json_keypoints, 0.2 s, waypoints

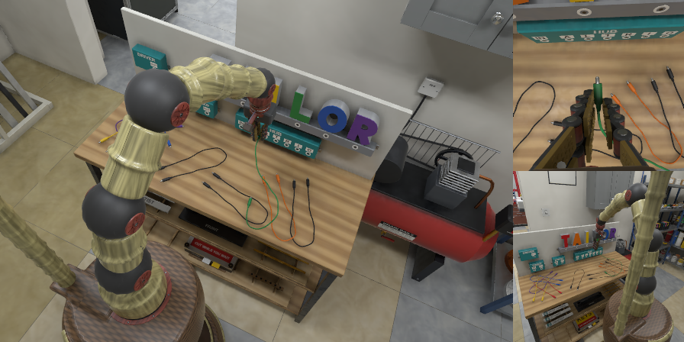R 632 -95 221, 20 -1 -98, 1 -100 1, 11. Base. Camera -144 -344 1164, 55 17 -82, 41 -91 9
{"arm": {"points": [608.3, -93.7, 338.4, 632.0, -79.4, 220.7, 632.2, -109.9, 220.9]}, "base": [0.0, 0.0, 0.000]}

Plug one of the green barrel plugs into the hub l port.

{"arm": {"points": [627.4, -82.9, 280.8, 651.8, -73.3, 163.3, 652.0, -93.8, 163.4]}, "base": [0.1, 0.1, 0.000]}
